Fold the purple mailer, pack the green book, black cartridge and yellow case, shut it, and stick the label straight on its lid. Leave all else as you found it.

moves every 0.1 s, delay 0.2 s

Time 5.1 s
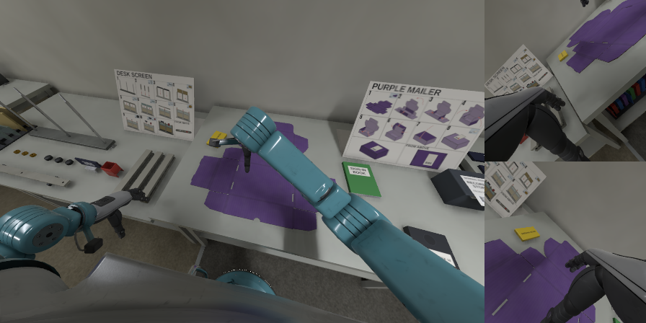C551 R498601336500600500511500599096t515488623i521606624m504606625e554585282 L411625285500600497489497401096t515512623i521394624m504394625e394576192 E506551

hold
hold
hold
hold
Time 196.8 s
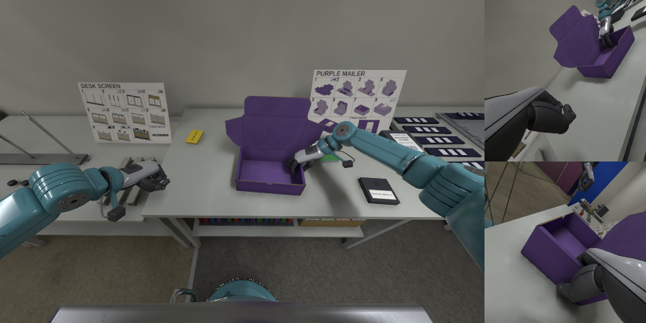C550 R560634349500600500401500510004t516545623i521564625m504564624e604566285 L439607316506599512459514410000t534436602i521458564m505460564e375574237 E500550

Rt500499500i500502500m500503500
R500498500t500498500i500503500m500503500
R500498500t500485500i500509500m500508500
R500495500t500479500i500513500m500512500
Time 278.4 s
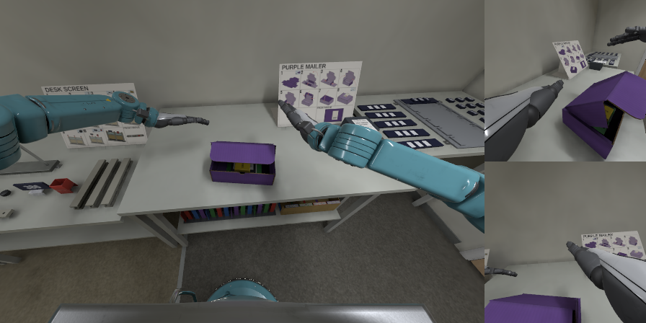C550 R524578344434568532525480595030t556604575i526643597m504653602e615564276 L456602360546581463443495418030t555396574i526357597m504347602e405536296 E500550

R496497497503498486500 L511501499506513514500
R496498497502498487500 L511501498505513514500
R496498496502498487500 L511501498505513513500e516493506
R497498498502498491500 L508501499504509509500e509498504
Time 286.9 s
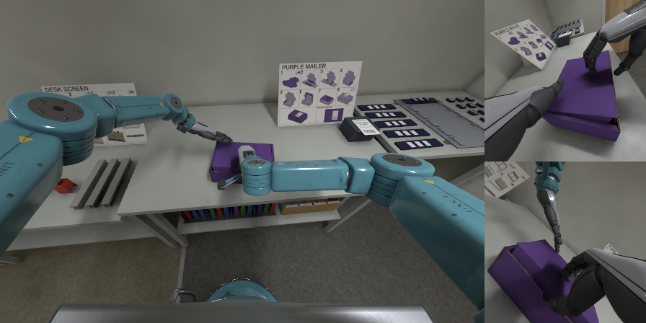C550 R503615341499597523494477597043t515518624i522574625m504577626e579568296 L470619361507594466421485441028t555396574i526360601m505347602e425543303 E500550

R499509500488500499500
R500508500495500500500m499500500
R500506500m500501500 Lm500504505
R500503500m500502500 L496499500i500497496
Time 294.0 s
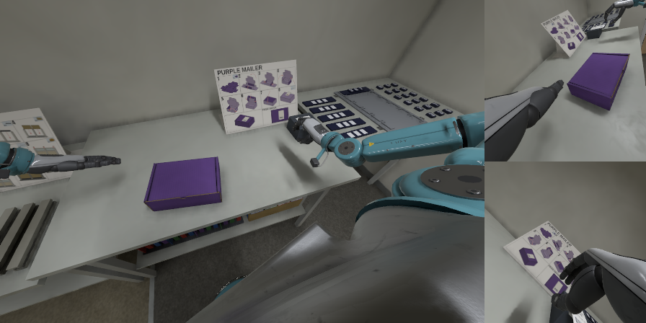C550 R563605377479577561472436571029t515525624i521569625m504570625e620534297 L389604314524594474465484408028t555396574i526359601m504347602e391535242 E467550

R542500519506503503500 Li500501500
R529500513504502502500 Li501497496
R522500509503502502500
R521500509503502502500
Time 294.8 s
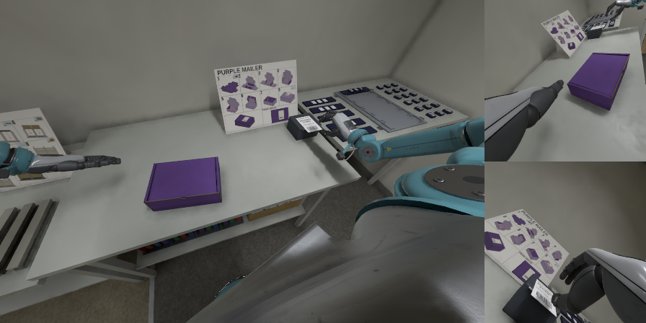C550 R588605388478567571480426564029t515525624i521569625m504570625e620537296 L389604314524594474465484408028t555396574i527359600m504347602e391535242 E467550

hold
hold
hold
Li500501500
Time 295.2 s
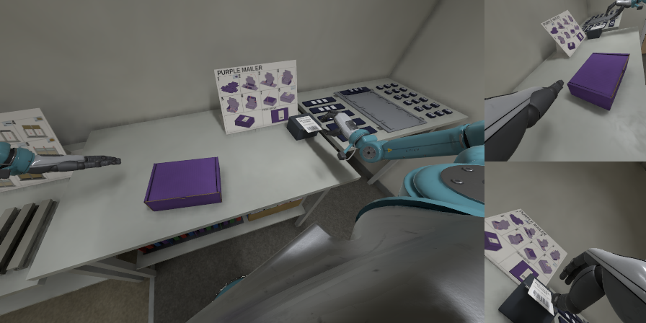C550 R589606388478567571480425564029t515525624i521569625m504570625e620538296 L389604314524594474465484408028t555396574i526361602m504347602e391535242 E467550

Li500497496
R500499499
hold
R500500500
Li500501500
Li501497496
R501500500
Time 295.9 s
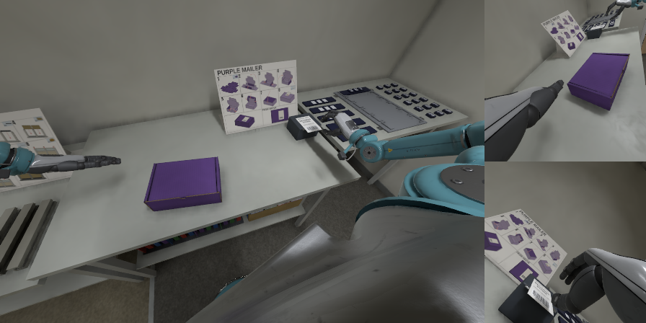C550 R589605388478567571480425564029t515525624i521569625m504570625e620538296 L389604314524594474465484408028t555396574i526359600m504347602e391535242 E467550

R504500500502501500500e504507494
R505503499504501500500e505517489 Le500500499
R500507499504500501500e504524489 Le500501500
R496508499503499502500e500517496 Li500501500
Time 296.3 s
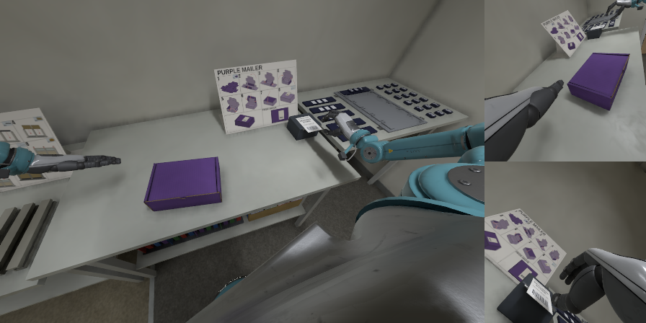C550 R590606388479565573481424562029t515525624i521569625m504570625e621541293 L389604314524594474465484408028t555396574i527359600m504347602e391535242 E467550

R496506500502499501500e498507503 Li500497497
R498503500502500500500e497499507 Li500501500
Re497498507 Li500496495
hold
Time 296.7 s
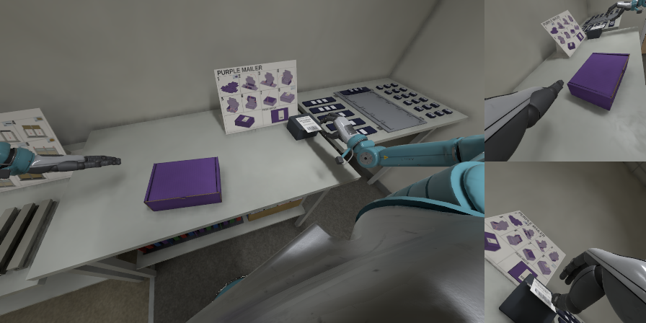C550 R589608388477562575482421559029t515525624i521569625m504570625e621545293 L389604314524594474465484408028t555396574i527360601m504347602e391535242 E467550

R500500500
hold
hold
Rm500499500
Rt500503500i500496500m500496500
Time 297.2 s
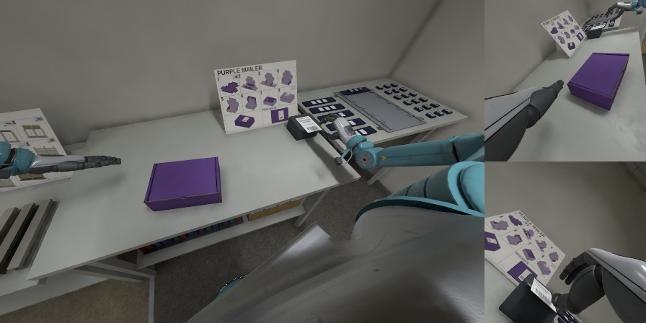C550 R589609388478561576482421559029t515525624i521569625m504569625e620545295 L389605314524594474465484408028t555396574i526360601m504347602e391536242 E467550

hold
Rt500503500m500496500
Rt500503500i500496500m500496500
Ri500496500m500496500
Rt500503500i500496500m500496500
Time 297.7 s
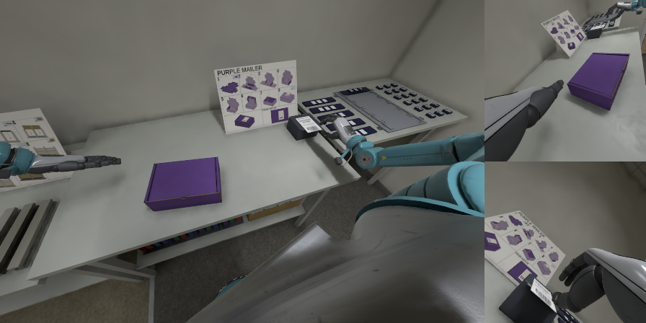C550 R589609388478561576482421559022t516528624i521565625m504565625e621545294 L389605314524594474465484408028t555396574i526360601m504347602e391536242 E467550

Rt500503500i500496500m500496500
Ri500496500m500496500
Rt499503500i500496500m500496500
Rt499503500i500496500m500496500
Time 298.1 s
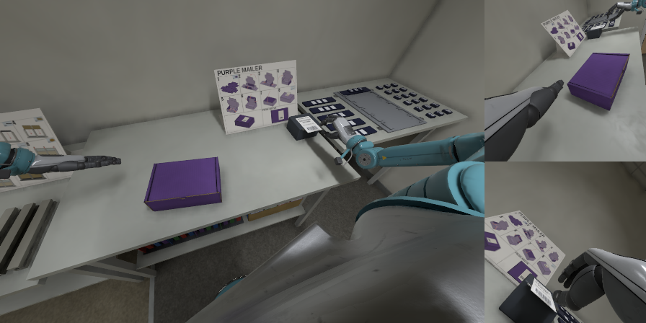C550 R589609388478561576482421559013t516532624i521560625m504560625e621545294 L389605314524594474465484408028t555396574i526360601m504347602e391536242 E467550

Rt500503500i500496500m500496500
Rt500503500i500496500m500496500
Rt500503500i500495500m500495500
Rt500503500i500495500m500495500
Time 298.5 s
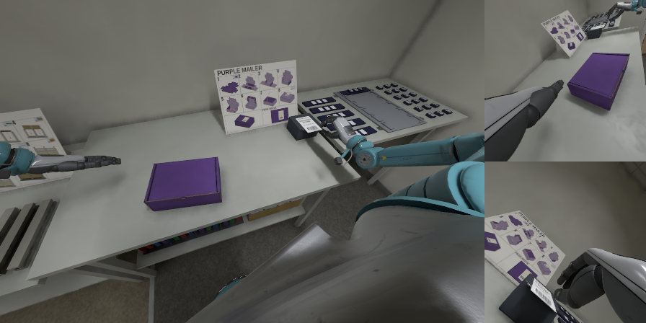C550 R589609388478561576482421559005t515535624i521555625m504555625e621545294 L389605314524594474465484408028t555396574i526360601m504347602e391536242 E467550

Rt500503500
Rt500504500
hold
Rt500504500
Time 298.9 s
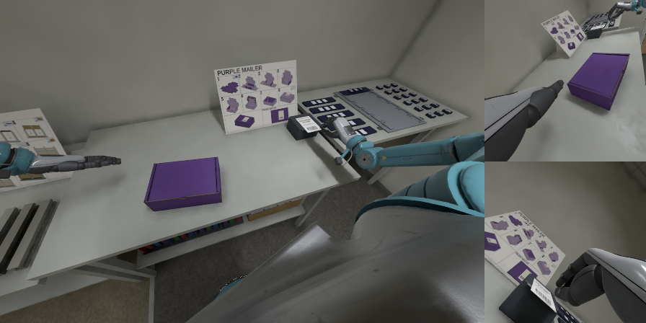C550 R589609388478561576482421559000t515538624i521551625m504550625e621545294 L389605314524594474465484408028t555396574i526359601m504347602e391536242 E467550

Rt500504500
Rt500505498i500495498m500498499
Rt501511496i499491497m500496498
R499501500502501501500t501508497i499494498m500498499
R498504499504503501500t501499499i500502499m500506500
R497509499506504502500t500488501i500512501m500518503
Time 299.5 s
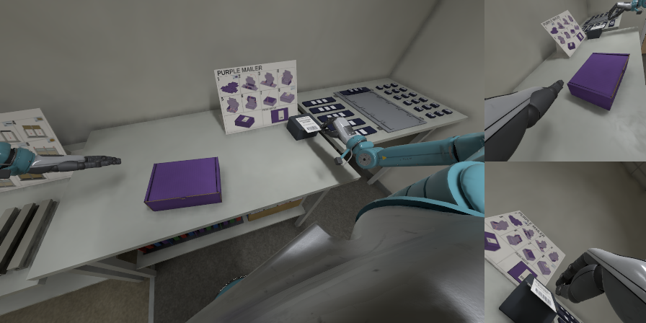C550 R589608388478561576482421558000t515542624i521550625m504549624e620545295 L389605314524594474465484408028t555396574i526359601m504347602e391536242 E467550

R496512498507505502500t500483501i500513500m500519501 Li500501500
R495512498507506501500t500485501i500515500 Li501497496
R496511498507506501500i500510500
R496510498507506501500
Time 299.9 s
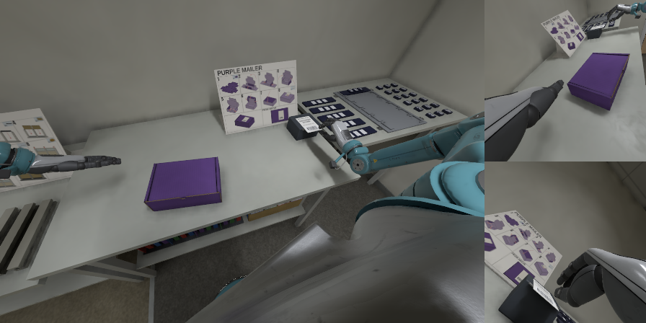C550 R587612387481554582487416552018t515530625i521561626m504565626e613545308 L389605314524594474465484408028t555396574i526361602m504347602e391536242 E467550

R496510499507506502500i500503500m500501500
R496510499507506501500e482518515 Li500497496
R495511499507505501500e483520511
R496510501506504501500e485518508 Li500501500
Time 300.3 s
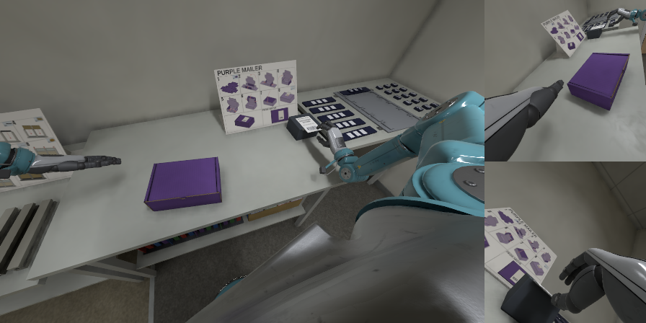C550 R586616387487545588493411544029t515524625i521569626m504569625e604551316 L389605314524594474465484408028t555396574i527359601m504347602e391536242 E467550

R497506508503503501500e490513505 Li500497496
R497503514e495508502
R498502518e498506500
R498502517e499507499
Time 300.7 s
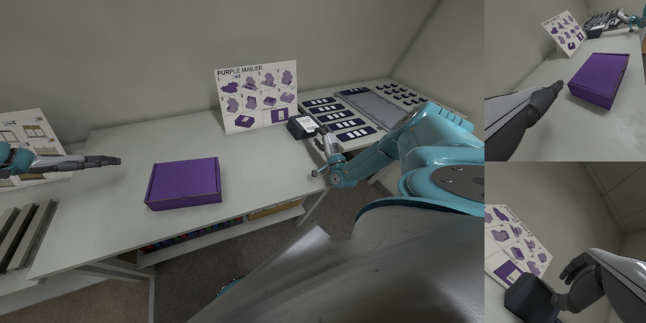C550 R585619389491538592496408538030t515524625i521569625m504569626e600557318 L389605314524594474465484408028t555396574i526361602m504347602e391535242 E467550

R499502515e499507499
R498501513e500507498 Li500501500
R498501512e500507497 Li500497496
R499501510e500506497
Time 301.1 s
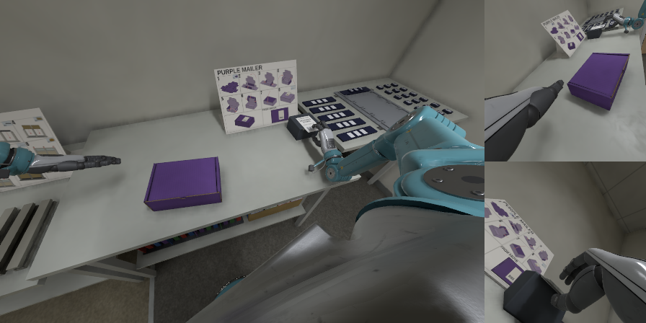C550 R584619396491539592496408538030t515524625i521569625m504569626e599559318 L389604314524594474465484408028t555396574i526359600m504347602e391535242 E467550

hold
hold
R500500500 Li500501500
Li501497496
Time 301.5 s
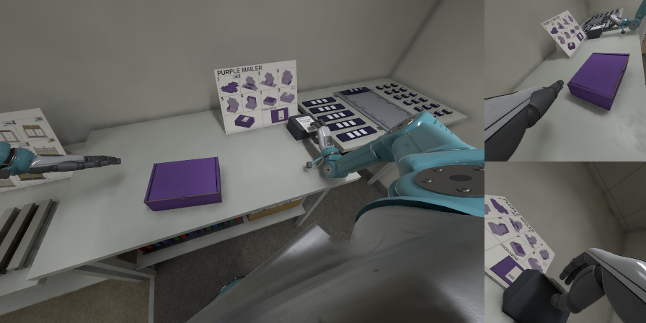C550 R584620399491539592496408539030t515524625i521569625m504569626e599561317 L389604314524594474465484408028t555396574i526359600m504347602e391535242 E467550

Rt500503500i500499500m500498500
Rt500506500i500495500m500495500
Rm500495500
Rt500505500i500495500m500494500
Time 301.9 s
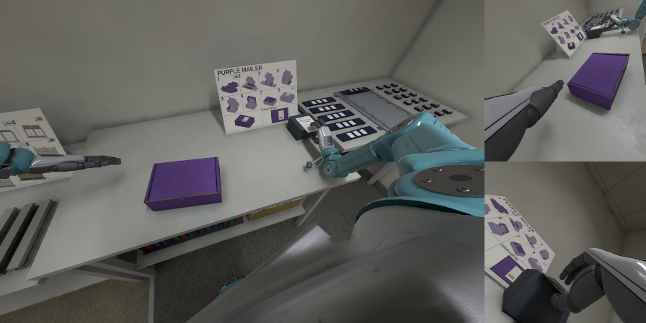C550 R584620399491539592496408539026t515526625i521568625m504567626e599561317 L389604314524594474465484408028t555396574i527359601m504347602e391535242 E467550

Rt500505500i500495500m500494500 Li500501500
Rt500505500i500495500m500494500 Li500497497
Rt500505500i500495500m500494500 Li500501500
Rt500505500i500495500m500494500 Li500496495
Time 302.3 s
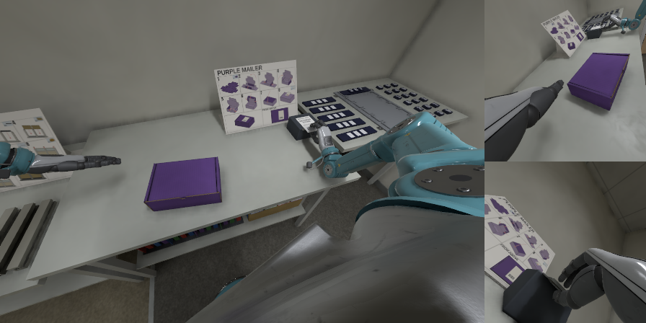C550 R584620399491539592496408539013t515533625i521561625m504560626e599561317 L389604314524594474465484408028t555396574i526361602m504347602e391535242 E467550

Rt500505500i500495500m500494500
Rt500505500i500494500m500494500
Rt500505500i500494500
Rt500503499m500498499
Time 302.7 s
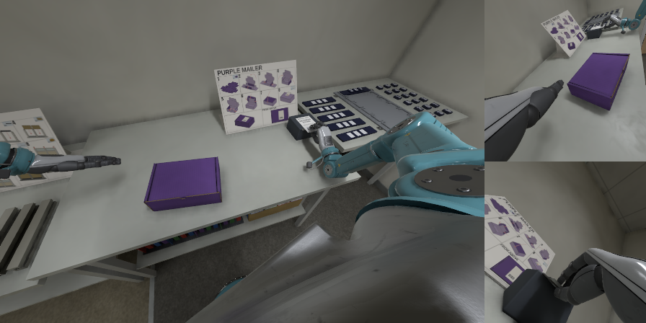C550 R584620399491539592496408539002t515538625i521556626m504554626e599561317 L389604314524594474465484408028t555396574i526360601m504347602e391535242 E467550

Rt501514494i499492496m500494496
Rt503524489i499486492m501490494
Rt504529486i499483491m501488494
Rm501488494
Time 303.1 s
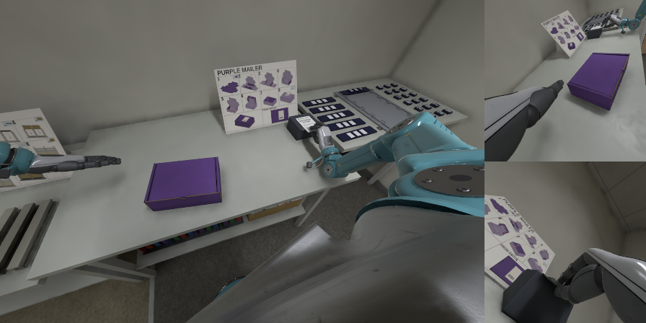C550 R584620399491538592496408538000t515540624i521553625m504553626e599561317 L389605314524594474465484408028t555396574i526360601m504347602e391535242 E467550

R500500499t503526487
R501495498498500500500
R502491497497500500500
R502488496497500500500
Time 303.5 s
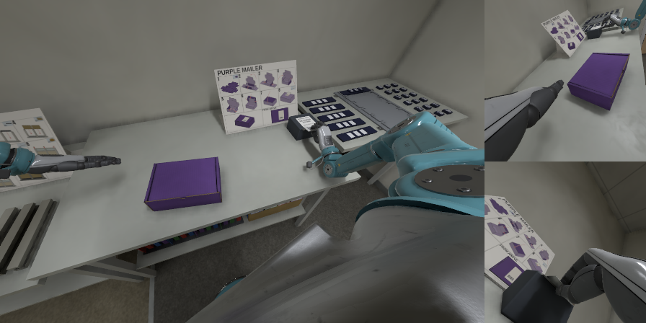C550 R584619399491539592496408539000t515542623i517551624m504553625e600560317 L389605314524594474465484408028t555396574i526360601m504347602e391535242 E467550

R501487496497500500500t503525488i503483492
R501487497
R501485498498500500500
R500478499497499500500
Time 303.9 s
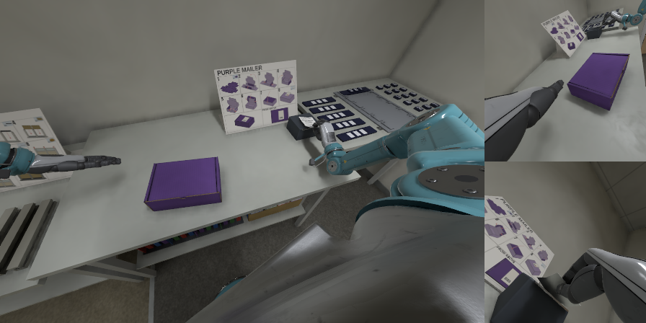C550 R584614397491543590496410542000t516543623i518552625m504551625e605554314 L389604314524594474465484408028t555396574i526360601m504347602e391535242 E467550

R500471499497499500500
R500469500497500500500
R500469500497500499500
R500469501497500499500
